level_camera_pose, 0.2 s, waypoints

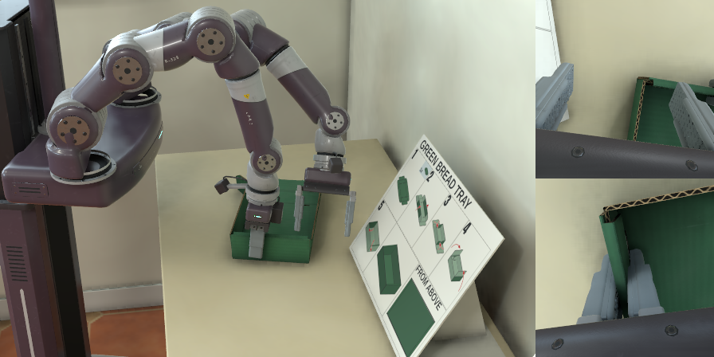R -36 954 1532, -10 99 0, 13 1 99, 12. L 103 900 1527, -12 88 -46, -99 -6 14, 94. Base. Camera 980, -1 46 89, 100 1 0
R491738633490599500513501599012 L526725632488588454401494514094 B500500500

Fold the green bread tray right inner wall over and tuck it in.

R491739633490599500513502599000 L525728630489588453401495514094
